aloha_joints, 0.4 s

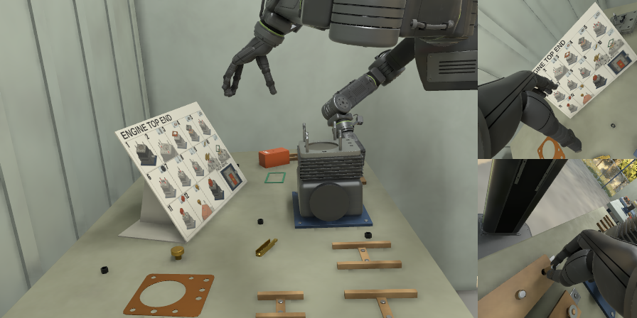R joints 49 47 -88 112 89 -60 -75, 294 -95 778, 0 0 -100, -65 76 0, 0, tips 12 30 105, 14 48 106, 6 37 55, -8 33 50, -18 34 45. L joints 94 77 -83 132 67 -76 57, 453 269 1071, 0 0 -100, -100 0 0, 81, tips 13 10 103, 18 -89 104, 3 -90 105, -11 -90 102, -24 -88 86. Torso joints 737. Base. Camera 72 1124 1184, 43 -86 -27, -90 -43 -8
[1.644, 1.346, -1.456, 2.305, 1.172, -1.332, 1.002, 1.00, 0.013, 0.010, 0.103, 0.018, -0.089, 0.104, 0.003, -0.090, 0.105, -0.011, -0.090, 0.102, -0.024, -0.088, 0.086, 0.860, 0.813, -1.544, 1.953, 1.558, -1.055, -1.303, 0.00, 0.012, 0.030, 0.105, 0.014, 0.048, 0.106, 0.006, 0.037, 0.055, -0.008, 0.033, 0.050, -0.018, 0.034, 0.045, 0.737, 0.000, 0.000, 0.000]

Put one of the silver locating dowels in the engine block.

[1.644, 1.346, -1.456, 2.306, 1.171, -1.331, 1.002, 1.00, 0.013, 0.010, 0.103, 0.018, -0.089, 0.104, 0.003, -0.090, 0.105, -0.011, -0.090, 0.102, -0.024, -0.088, 0.086, 1.014, 0.822, -1.438, 2.175, 1.642, -1.183, -1.032, 0.00, 0.013, 0.038, 0.102, 0.015, 0.040, 0.103, 0.006, 0.037, 0.055, -0.008, 0.034, 0.049, -0.018, 0.034, 0.045, 0.738, 0.000, 0.000, 0.000]
